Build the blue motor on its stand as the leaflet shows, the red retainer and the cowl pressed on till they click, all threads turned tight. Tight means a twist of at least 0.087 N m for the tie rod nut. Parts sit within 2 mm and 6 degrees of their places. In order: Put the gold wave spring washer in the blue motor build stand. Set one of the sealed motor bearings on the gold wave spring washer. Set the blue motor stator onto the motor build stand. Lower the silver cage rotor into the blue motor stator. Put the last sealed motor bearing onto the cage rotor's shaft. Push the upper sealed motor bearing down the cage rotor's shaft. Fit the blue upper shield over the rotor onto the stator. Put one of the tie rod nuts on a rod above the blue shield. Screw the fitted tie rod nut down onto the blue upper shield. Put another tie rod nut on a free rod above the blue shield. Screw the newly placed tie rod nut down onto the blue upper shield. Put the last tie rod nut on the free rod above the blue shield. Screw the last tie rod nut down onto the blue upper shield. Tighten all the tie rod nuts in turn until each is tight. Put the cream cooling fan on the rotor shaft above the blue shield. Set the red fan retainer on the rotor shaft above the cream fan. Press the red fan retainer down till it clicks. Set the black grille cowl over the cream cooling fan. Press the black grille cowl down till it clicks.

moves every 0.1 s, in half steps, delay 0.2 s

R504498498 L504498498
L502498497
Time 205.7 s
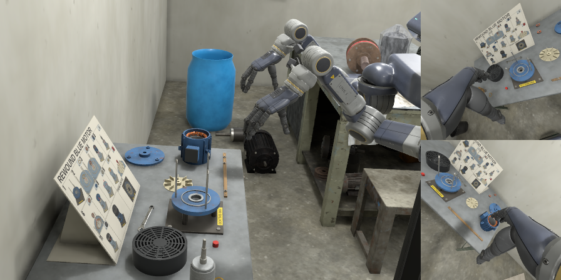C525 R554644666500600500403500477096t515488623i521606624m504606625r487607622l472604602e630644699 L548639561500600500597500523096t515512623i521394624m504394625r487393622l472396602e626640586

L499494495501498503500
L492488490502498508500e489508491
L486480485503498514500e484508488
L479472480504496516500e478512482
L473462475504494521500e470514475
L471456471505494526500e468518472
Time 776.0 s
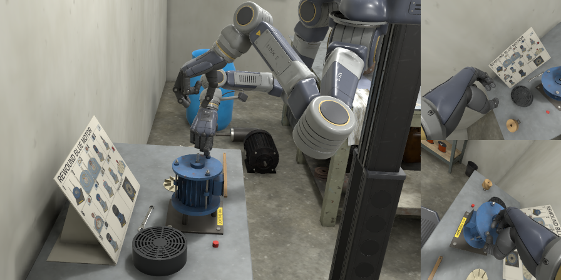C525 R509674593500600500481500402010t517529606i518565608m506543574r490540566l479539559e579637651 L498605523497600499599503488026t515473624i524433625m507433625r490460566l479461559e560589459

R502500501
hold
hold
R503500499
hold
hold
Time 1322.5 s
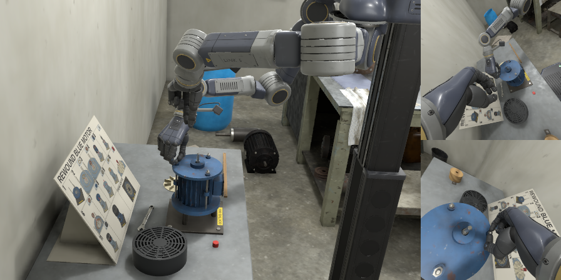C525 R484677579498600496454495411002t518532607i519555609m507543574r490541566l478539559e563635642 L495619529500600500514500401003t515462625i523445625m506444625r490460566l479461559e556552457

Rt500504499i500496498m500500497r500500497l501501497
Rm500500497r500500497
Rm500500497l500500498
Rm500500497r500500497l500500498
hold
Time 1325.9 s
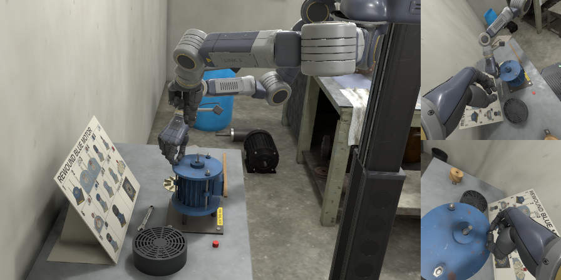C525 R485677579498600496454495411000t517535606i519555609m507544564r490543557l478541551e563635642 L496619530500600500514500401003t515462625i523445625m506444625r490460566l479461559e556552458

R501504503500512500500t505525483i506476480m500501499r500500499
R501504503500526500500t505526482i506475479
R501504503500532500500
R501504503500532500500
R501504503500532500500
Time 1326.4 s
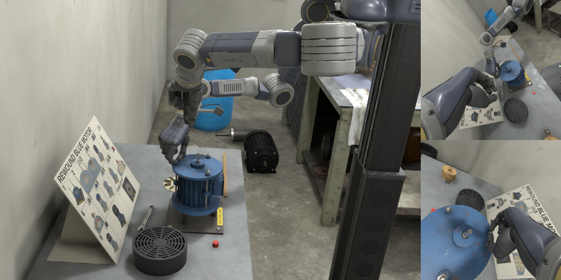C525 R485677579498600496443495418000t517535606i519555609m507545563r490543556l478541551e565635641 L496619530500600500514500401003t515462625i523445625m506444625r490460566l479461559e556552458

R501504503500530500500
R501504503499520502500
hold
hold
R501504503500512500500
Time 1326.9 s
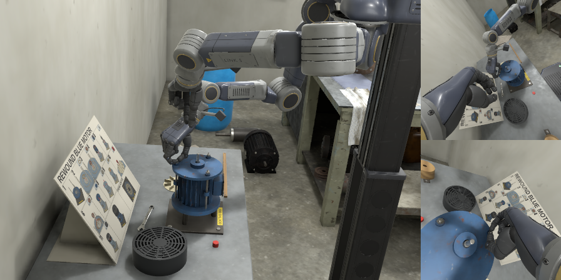C525 R484677579496600497426495433000t517535606i519555609m507545563r490543556l478541551e571637638 L496619529500600500514500401003t515462625i523445625m506444625r490460566l479461559e555552458

R501504503500522500500
R501504503500516500500
hold
hold
R501504503500510500500
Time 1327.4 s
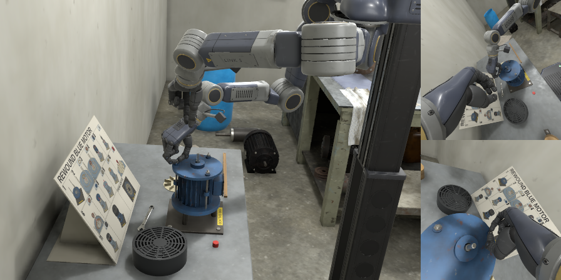C525 R484677579496600497419495442000t517535606i519555609m507545563r490543556l478541551e573638637 L496619529500600500514500401003t515462625i523445625m506444625r490460566l479461559e555552458

R501504503500518500500
R501504503500514500500
hold
hold
R501504503500508500500
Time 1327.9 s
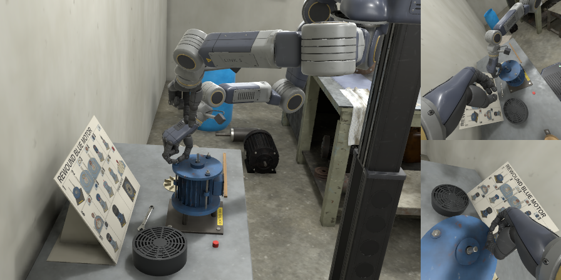C525 R484677579496600497414495449000t517535606i519555609m507545563r490543556l478541551e573638636 L496619530500600500514500401003t515462625i523445625m506444625r490460566l479461559e555552458

R501504503500514500500
R501504503500510500500
hold
hold
R501504503500516500500
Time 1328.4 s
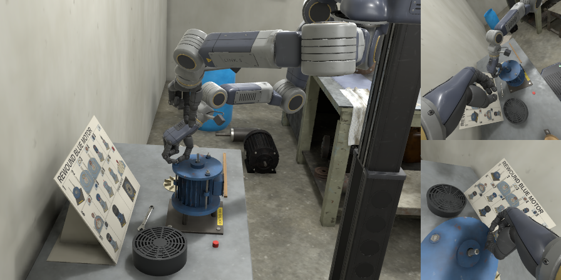C525 R484677579496600498411495455000t517535606i519555609m507545563r490543556l478541551e574638636 L496619529500600500514500401003t515462625i523445625m506444625r490460566l479461559e555552458

R501504503500532500500
R501504503500538500500
R501504503500538500500
R501504503500538500500
R501504503500534500500
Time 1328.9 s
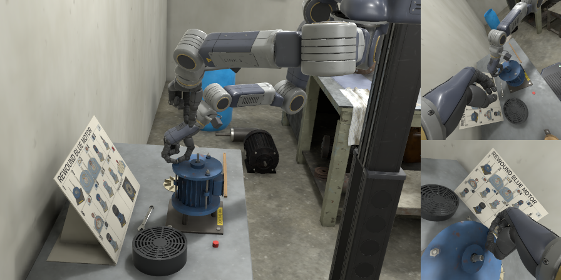C525 R484677579495600499403495475000t517535606i519555609m507545563r490543556l478541551e574639634 L496619530500600500514500401003t515462625i523445625m506444625r490460566l479461559e555552458

R501504503500522500500
hold
hold
hold
hold
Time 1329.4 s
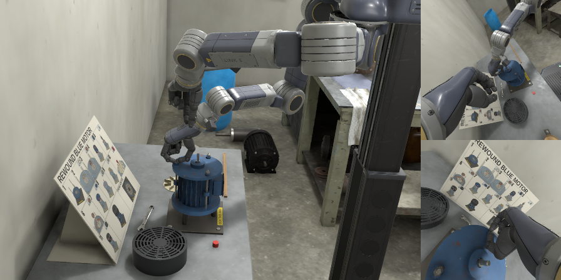C525 R484677580495600499400495495000t517535606i519555609m507545563r490543556l478541551e573638633 L496619529500600500514500401003t515462625i523445625m506444625r490460566l479461559e555552458

hold
hold
hold
hold
hold
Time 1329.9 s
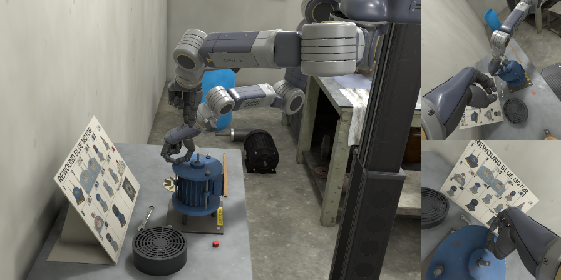C525 R484677580495600499400495495000t517535606i519555609m507545563r490543556l478541551e573638633 L496619530500600500514500401003t515462625i523445625m506444625r490460566l479461559e555552458

hold
hold
hold
hold
hold
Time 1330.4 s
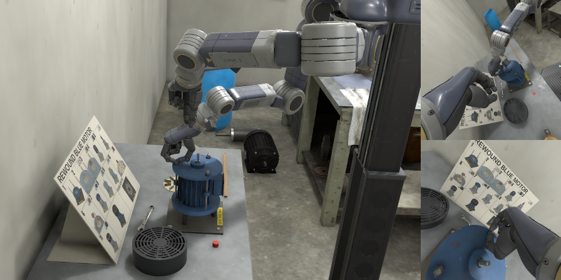C525 R484677580495600499400495495000t517535606i519555609m507545563r490543556l478541551e573638633 L496619530500600500514500401003t515462625i523445625m506444625r490460566l479461559e555552458

hold
R501504503500514500500
R501504503500528500500
R501504503500532500500
R501504503500530500500
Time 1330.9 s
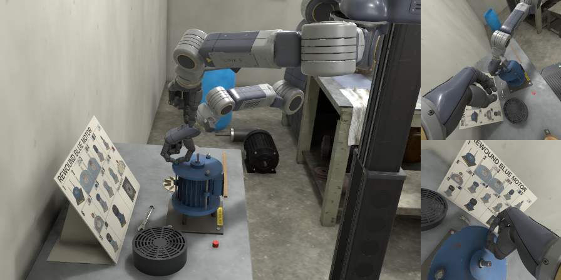C525 R484677580495600500400495502000t516535606i519555609m507545563r490543556l478541551e572638633 L496619530500600500514500401003t515462625i523445625m506444625r490460566l479461559e555552458

R501504503500520500500
hold
hold
hold
hold
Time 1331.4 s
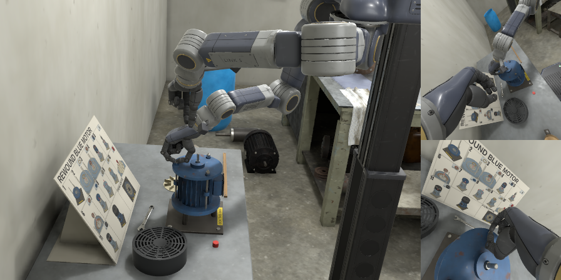C525 R484677580495600501402495519000t516535606i519555609m507545563r490543556l478541551e569637631 L496619529500600500514500401003t515462625i523445625m506444625r490460566l479461559e555552458

hold
hold
hold
hold
Rt506526481
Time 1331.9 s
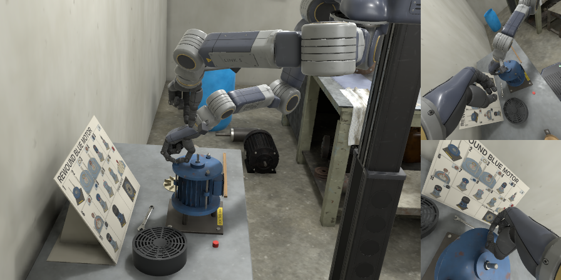C525 R484677580495600501402495519000t516535606i519555609m507545563r490543556l478541551e569637631 L496619530500600500514500401003t515462625i523445625m506444625r490460566l479461559e555552458

hold
R501504503500502500500
R501504503500512500500
R501504503500524500500
R501504503500520500500
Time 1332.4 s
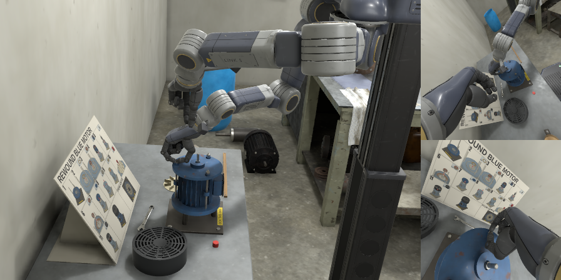C525 R484677580495600501402495521000t516535606i519555609m507545563r490543556l478541551e569637631 L496619530500600500514500401003t515462625i523445625m506444625r490460566l479461559e555552458

hold
hold
hold
hold
hold
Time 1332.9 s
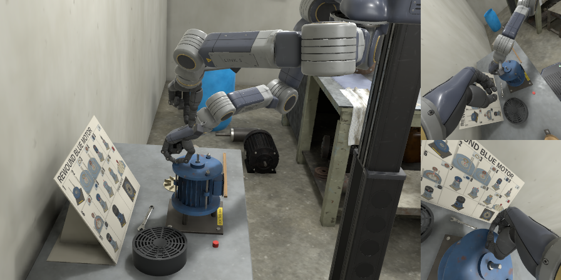C525 R485677580495600501405495531000t516535606i519555609m507545563r490543556l478541551e566637629 L496619530500600500514500401003t515462625i523445625m506444625r490460566l479461559e555552458

hold
hold
hold
hold
hold
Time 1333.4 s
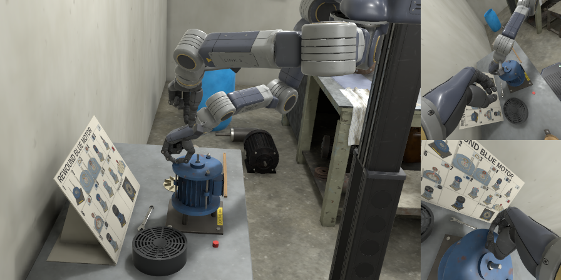C525 R485677580495600501405495531000t516535606i519555609m507545563r490543556l478541551e566637629 L496619530500600500514500401003t515462625i523445625m506444625r490460566l479461559e555552458

hold
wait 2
R501504503501510498500
R501504503501520498500
hold
R500504504500506500500
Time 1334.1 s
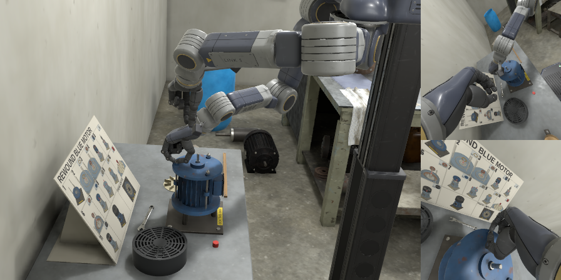C525 R485677580495600502406495535000t516535606i519555609m507545563r490543556l478541551e565636629 L496619530500600500514500401003t515462625i523445625m506444625r490460566l479461559e555552458

hold
hold
hold
Rt508526481
hold
hold
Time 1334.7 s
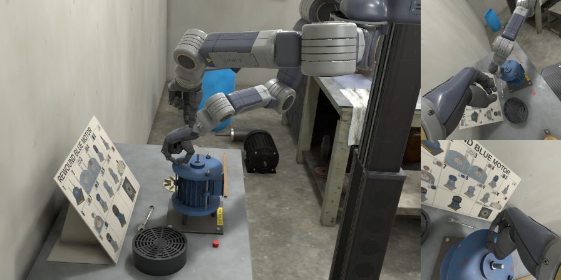C525 R484677580495600502408495539000t516535606i519555609m507545563r490543556l478541551e564636628 L496619529500600500514500401003t515462625i523445625m506444625r490460566l479461559e555552458

hold
hold
hold
hold
hold
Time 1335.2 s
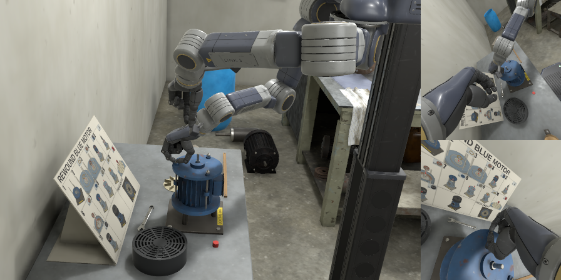C525 R485677580495600502408495539000t516535606i519555609m507545563r490543556l478541551e564636628 L496619529500600500514500401003t515462625i523445625m506444625r490460566l479461559e555552458

hold
hold
R500504504500510500500
R500504504500516500500
R500504504500512500500
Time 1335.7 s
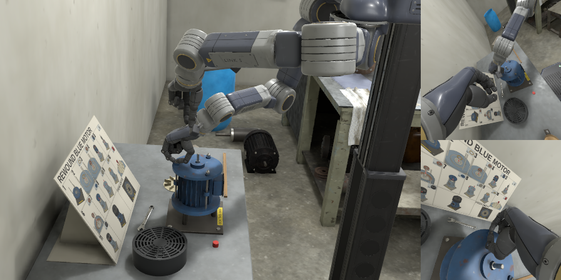C525 R485677580495600502408495539000t516535606i519555609m507545563r490543556l478541551e564636628 L496619529500600500514500401003t515462625i523445625m506444625r490460566l479461559e555552458

hold
hold
Rt509525483i506477481
R500502504t508521486i505480484m500500499r500501499l500501499
Rt508517490i504484488
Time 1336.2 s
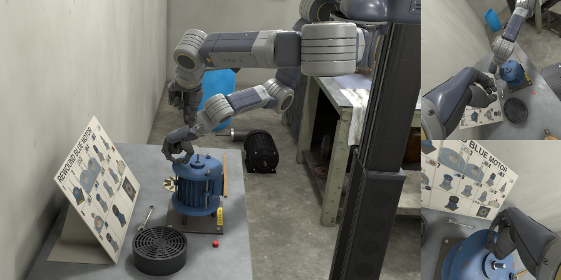C525 R485677580495600502411495545000t516535606i519555609m507545563r490543556l478541551e563635627 L496619529500600500514500401003t515462625i523445625m506444625r490460566l479461559e555552458

Rt508515491i503486490
R501500503t508513493i503488492
Rt507512494i503489493
Rt505511494i502490493
Rt503511495i502491494
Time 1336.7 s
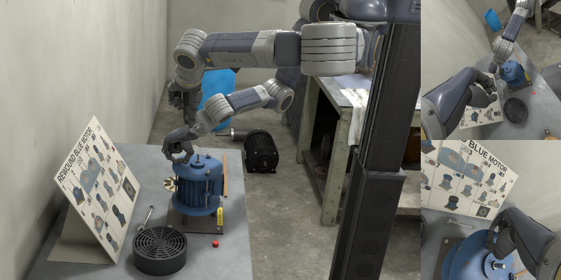C525 R484677580495600503411495545001t517535607i519555609m507545562r490544556l478542550e563635627 L496619530500600500514500401003t515462625i523445625m506444625r490460566l479461559e555552458

R502500501500500500500t503510495
Rm500500501
hold
hold
R503498502
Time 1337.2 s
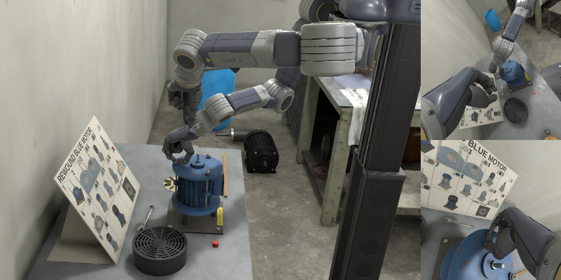C525 R485677581496600503411495545001t519534607i519555609m507545562r490544556l478542550e563636627 L495619529500600500514500401003t515462625i523445625m506444625r490460566l479461559e555552458

hold
R502500501
hold
Rt502510496
Rt501505498i501496498
Rt500499500i500501500
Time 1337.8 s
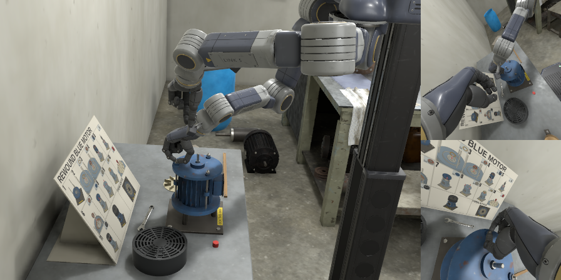C525 R485677581496600503411495545001t520534607i519555609m507545563r490544556l478542550e563636627 L496619530500600500514500401003t515462625i523445625m506444625r490460566l479461559e556552457

Rt500498500i500502500
Rt500496500i499503500
Rt500495500i499506500
Rt499496500i499507500m500499505r500499502l501498503
Rt498499500i499506499m500498507r500498506l501498505
R502498504m500498507r500497508l501498507
Rt499501500m499500506r500499505
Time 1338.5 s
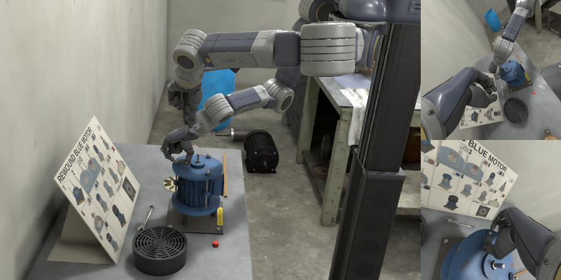C525 R485677580496600503411495545009t519529606i518562608m507544565r490543557l478541552e563636627 L495619529500600500514500401003t515462625i523445625m506444625r490460566l479461559e556552457

Rm499500505r500500503l500500503
Rr500500502l500500502
Ri500499500m500500502
Ri500499500
Rr500499501l501499501
hold
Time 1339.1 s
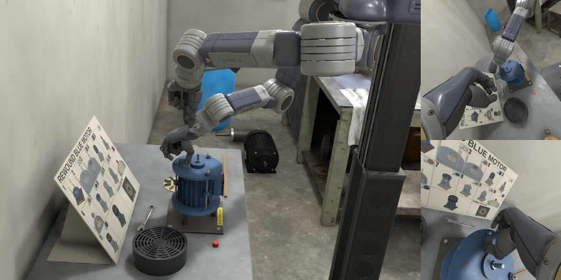C525 R485677581496600503411495545009t518530606i518564608m506543574r490541564l478540558e563636627 L495619529500600500514500401003t515462625i523445625m506444625r490460566l479461559e556552457

R504498505
Rr500500501
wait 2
R501478498497498501500
R498456496498492499500
R498446499501472498500
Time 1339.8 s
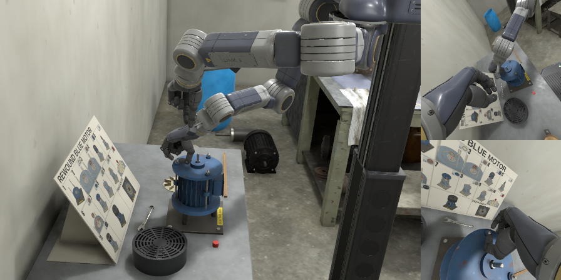C525 R485676581496600503411495545008t518530606i518564608m506543574r490540566l479539560e563636627 L495619530500600500514500401003t515462625i523445625m506444625r490460566l479461559e556552457

R504448500499454497500
R518458501499446497500
R527468502499444497500
R535482500499442497500
R540494496499442497500
